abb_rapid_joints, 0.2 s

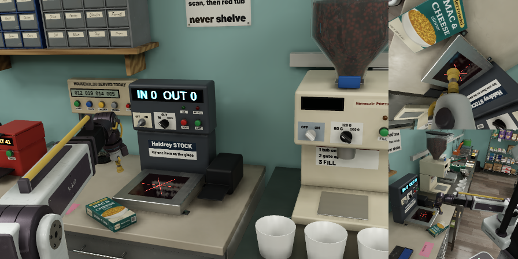R joints -58 93 29 83 -3 -78 49, 400 537 1051, 19 19 -96, -17 97 15, 40. Torso joints 703. Camera 81 -844 1646, 38 87 -32, 91 -42 -6
MoveAbsJ [-57.9,93.3,28.8,83.3,-3.4,-78.5,49.1], vmax, fine, tool0;
g_MoveTo 40.0;
Set_torso [703.3];

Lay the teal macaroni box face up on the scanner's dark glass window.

MoveAbsJ [-59.2,91.6,27.6,81.3,-1.1,-86.3,50.2], vmax, fine, tool0;
